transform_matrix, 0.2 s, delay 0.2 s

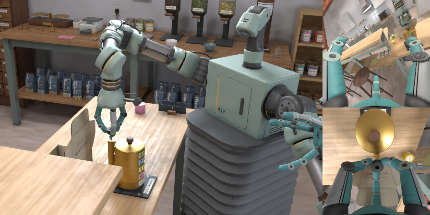R 491 -155 204, 0 -1 -100, 99 15 0, 25, tips 0 -19 146, 19 11 146, -19 11 147. L 269 339 344, 80 -60 -7, -60 -80 -4, 142, tips 0 82 147, 71 -41 147, -71 -41 147. Base. Camera 1044 875 801, -54 -74 -40, -82 58 4
right matrix: -0.154 0.988 -0.003 0.491 0.988 0.154 -0.006 -0.155 -0.005 -0.004 -1.000 0.204; gripper: 0.025; thumb: 0.000 -0.019 0.146; index: 0.019 0.011 0.146; middle: -0.019 0.011 0.147
left matrix: 0.030 -0.603 0.798 0.269 -0.077 -0.797 -0.599 0.339 0.997 -0.043 -0.070 0.344; gripper: 0.142; thumb: 0.000 0.082 0.147; index: 0.071 -0.041 0.147; middle: -0.071 -0.041 0.147
base: 0.000 0.000 0.000

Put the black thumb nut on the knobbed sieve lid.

right matrix: -0.154 0.988 -0.003 0.490 0.988 0.154 -0.006 -0.157 -0.005 -0.004 -1.000 0.199; gripper: 0.010; thumb: 0.000 -0.011 0.143; index: 0.010 0.007 0.142; middle: -0.008 0.005 0.142
left matrix: 0.029 -0.602 0.798 0.269 -0.077 -0.797 -0.599 0.339 0.997 -0.045 -0.070 0.344
